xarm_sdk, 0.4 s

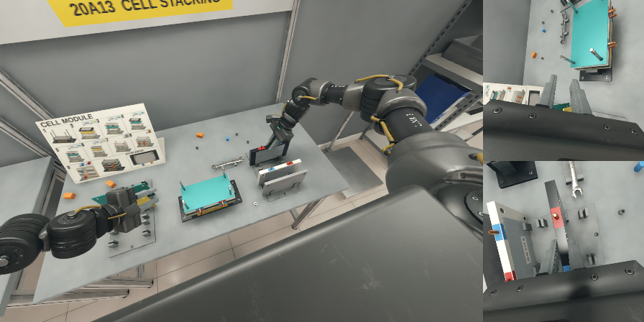R 574 -343 978, 0 42 -91, 100 -2 0, 16. L 445 155 1080, 53 -55 -64, -69 14 -71, 24. Base. Camera 122 -27 1601, 55 -21 -81, -35 -94 0
right.set_servo_cartesian([574.2, -343.0, 978.1, -179.8, -24.7, 88.8])
right.set_gripper_position(121)
left.set_servo_cartesian([445.0, 154.7, 1079.9, -132.1, -18.0, -120.5])
left.set_gripper_position(186)
base.move(0.0, 0.0, 0.0)

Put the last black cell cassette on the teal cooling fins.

right.set_servo_cartesian([572.9, -315.3, 1061.9, -182.9, -25.0, 90.3])
right.set_gripper_position(4)
left.set_servo_cartesian([451.7, 183.7, 1107.2, -150.2, -23.1, -109.7])
left.set_gripper_position(662)
